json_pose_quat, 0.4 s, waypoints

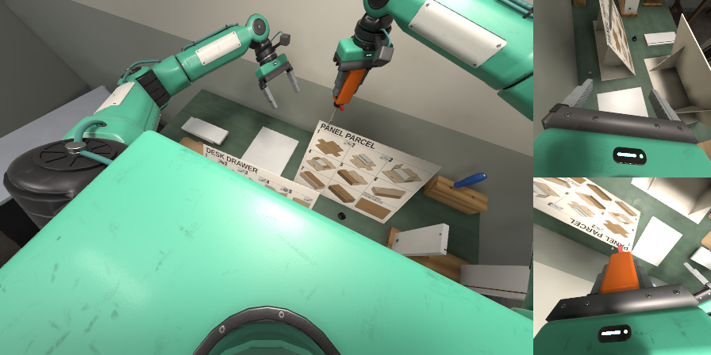R 603 44 421, 0 -1 -100, -61 79 0, 42. L 613 226 315, -22 -67 -71, -95 31 0, 106. Base. Head 28 65. Camera 112 31 772, 37 20 -91, 48 -88 0
{"right": {"position": [0.603, 0.044, 0.421], "rotation": [0.002, 0.321, -0.947, 0.003], "gripper": 0.042}, "left": {"position": [0.613, 0.226, 0.315], "rotation": [0.307, 0.542, -0.749, 0.225], "gripper": 0.106}, "base": [0.000, 0.000, 0.000], "head": [0.495, 1.130]}

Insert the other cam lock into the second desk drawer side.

{"right": {"position": [0.603, 0.044, 0.423], "gripper": 0.032}, "left": {"position": [0.618, 0.221, 0.291], "rotation": [0.325, 0.671, -0.640, 0.183]}, "head": [0.498, 1.128]}
